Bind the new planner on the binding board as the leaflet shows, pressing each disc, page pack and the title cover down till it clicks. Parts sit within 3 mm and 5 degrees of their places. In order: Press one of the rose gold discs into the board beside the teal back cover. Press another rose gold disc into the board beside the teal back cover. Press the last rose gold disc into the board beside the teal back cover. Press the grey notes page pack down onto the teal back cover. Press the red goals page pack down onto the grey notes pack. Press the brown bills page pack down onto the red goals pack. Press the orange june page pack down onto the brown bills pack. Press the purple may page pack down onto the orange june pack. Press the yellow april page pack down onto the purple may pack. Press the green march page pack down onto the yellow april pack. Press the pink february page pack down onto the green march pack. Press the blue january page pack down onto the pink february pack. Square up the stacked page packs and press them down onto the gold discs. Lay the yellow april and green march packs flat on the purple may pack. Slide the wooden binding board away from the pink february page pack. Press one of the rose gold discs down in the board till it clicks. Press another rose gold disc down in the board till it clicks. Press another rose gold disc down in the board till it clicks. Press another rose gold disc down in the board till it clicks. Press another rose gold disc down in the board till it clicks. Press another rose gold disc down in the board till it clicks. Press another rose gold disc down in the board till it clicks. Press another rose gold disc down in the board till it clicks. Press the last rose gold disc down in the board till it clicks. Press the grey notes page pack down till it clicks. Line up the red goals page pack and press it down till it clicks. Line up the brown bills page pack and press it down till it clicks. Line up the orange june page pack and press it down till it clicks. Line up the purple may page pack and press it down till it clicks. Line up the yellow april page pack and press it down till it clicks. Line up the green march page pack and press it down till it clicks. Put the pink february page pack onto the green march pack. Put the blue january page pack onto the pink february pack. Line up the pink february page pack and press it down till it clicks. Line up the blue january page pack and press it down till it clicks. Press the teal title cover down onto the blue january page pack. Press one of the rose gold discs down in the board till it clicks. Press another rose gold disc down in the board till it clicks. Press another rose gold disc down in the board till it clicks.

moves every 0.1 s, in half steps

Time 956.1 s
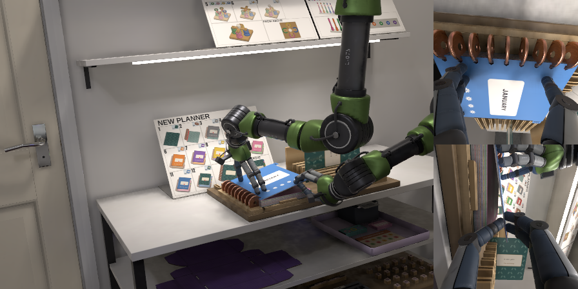C512 R557606601443498582487401489000t500491645i512504646m488504646e662553575 L519608616524597509462501592126t500572645i512428646m488429647e577556538

Lt500500501
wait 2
L503498499
L503492499t500501500
L503488499
L503486499
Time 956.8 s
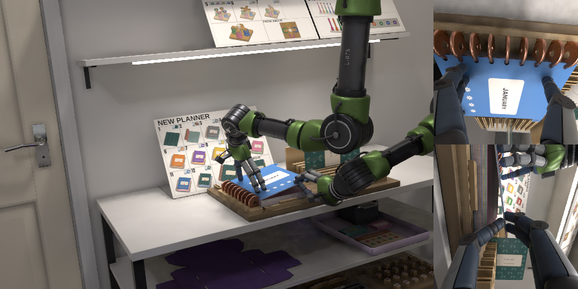C512 R557606601443498582487401489000t500491645i512504646m488504646e662553575 L519607616524597509462501592126t500573646i512428646m488429647e578556538

R506498501
R510498502 Lt500499500
R511498505
R511498505 L503500499
R510498502 L503506499
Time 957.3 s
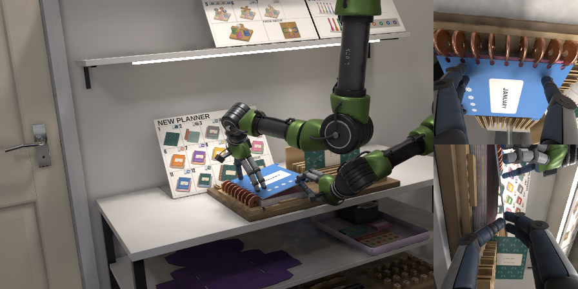C512 R559606602443498582487401489000t500491645i512504646m488504646e664554576 L519606616524597509462501592126t500572646i512429647m488429647e578556538

R506500501 L503512499
L503512499
L501510498
hold
hold
L503502499
